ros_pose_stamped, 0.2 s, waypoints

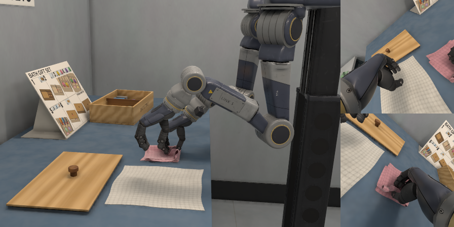R 389 68 22, 5 4 -100, 100 -1 5, 20, tips 15 30 124, 21 65 125, 4 64 125, -13 62 122, -28 64 109. L 430 249 108, 0 -5 -100, -100 1 0, 24, tips 15 -27 124, 21 -66 125, 4 -67 125, -12 -66 122, -27 -69 109. Base. Camera 301 1261 475, 8 -96 -26, -100 -8 2
right_pose: {position: {x: 0.3888, y: 0.0682, z: 0.0219}, orientation: {x: 0.709, y: 0.704, z: 0.033, w: 0.001}}
right_gripper: {position: 0.0196}
right_thumb: {thumb_x: 0.0150, thumb_y: 0.0299, thumb_z: 0.1241}
right_index: {index_x: 0.0209, index_y: 0.0647, index_z: 0.1252}
right_middle: {middle_x: 0.0040, middle_y: 0.0643, middle_z: 0.1249}
right_ring: {ring_x: -0.0127, ring_y: 0.0621, ring_z: 0.1218}
right_little: {little_x: -0.0279, little_y: 0.0635, little_z: 0.1094}
left_pose: {position: {x: 0.4303, y: 0.2488, z: 0.1078}, orientation: {x: 0.705, y: -0.709, z: 0.018, w: 0.018}}
left_gripper: {position: 0.0241}
left_thumb: {thumb_x: 0.0147, thumb_y: -0.0273, thumb_z: 0.1242}
left_index: {index_x: 0.0210, index_y: -0.0661, index_z: 0.1254}
left_middle: {middle_x: 0.0042, middle_y: -0.0666, middle_z: 0.1251}
left_ring: {ring_x: -0.0122, ring_y: -0.0664, ring_z: 0.1217}
left_little: {little_x: -0.0275, little_y: -0.0686, little_z: 0.1091}
base: {forward: 0.0000, left: 0.0000, turn_left: 0.000}

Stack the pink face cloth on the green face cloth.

right_pose: {position: {x: 0.3888, y: 0.0683, z: 0.0220}, orientation: {x: 0.709, y: 0.704, z: 0.033, w: 0.001}}
right_gripper: {position: 0.0207}
right_thumb: {thumb_x: 0.0150, thumb_y: 0.0284, thumb_z: 0.1241}
right_index: {index_x: 0.0210, index_y: 0.0643, index_z: 0.1250}
right_middle: {middle_x: 0.0039, middle_y: 0.0653, middle_z: 0.1250}
right_ring: {ring_x: -0.0127, ring_y: 0.0652, ring_z: 0.1218}
right_little: {little_x: -0.0276, little_y: 0.0673, little_z: 0.1091}
left_pose: {position: {x: 0.4304, y: 0.2487, z: 0.1078}, orientation: {x: 0.705, y: -0.709, z: 0.018, w: 0.017}}
left_gripper: {position: 0.0242}
left_thumb: {thumb_x: 0.0149, thumb_y: -0.0276, thumb_z: 0.1242}
left_index: {index_x: 0.0209, index_y: -0.0658, index_z: 0.1254}
left_middle: {middle_x: 0.0043, middle_y: -0.0667, middle_z: 0.1250}
left_ring: {ring_x: -0.0122, ring_y: -0.0665, ring_z: 0.1217}
left_little: {little_x: -0.0275, little_y: -0.0688, little_z: 0.1091}
base: {forward: 0.0002, left: -0.0002, turn_left: 0.000}
